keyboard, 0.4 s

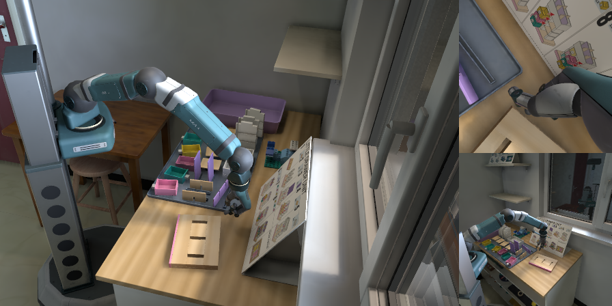R 29 893 945, -60 80 1, 80 60 -1, 0, tips 59 51 113, 21 48 121, 5 40 64. Base. Camera 948, 3 56 83, 100 -5 0

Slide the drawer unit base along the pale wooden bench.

> a2 f30
